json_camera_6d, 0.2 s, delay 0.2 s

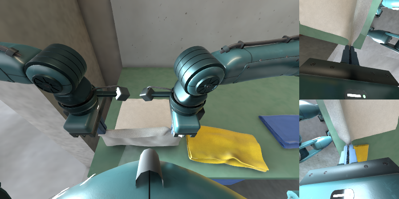R 76 88 349, 0 64 77, 1 -77 64, 4. L -141 87 344, 0 64 77, 0 77 -64, 3. Base. Head 0 45. Camera 1286, 0 -71 -71
{"right": {"position": [0.076, 0.088, 0.349], "rotation": [-1.000, -0.010, 0.007, 0.012, -0.769, 0.639], "gripper": 0.004}, "left": {"position": [-0.141, 0.087, 0.344], "rotation": [1.000, -0.001, 0.004, 0.003, 0.770, -0.638], "gripper": 0.003}, "base": [0.000, 0.000, 0.000], "head": [-0.001, 0.787]}

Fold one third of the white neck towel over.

{"right": {"position": [0.076, 0.092, 0.353], "rotation": [-1.000, -0.011, 0.007, 0.013, -0.752, 0.659], "gripper": 0.000}, "left": {"position": [-0.141, 0.090, 0.347], "rotation": [1.000, -0.001, 0.005, 0.003, 0.756, -0.655], "gripper": 0.000}, "base": [0.000, 0.000, 0.000], "head": [-0.001, 0.786]}
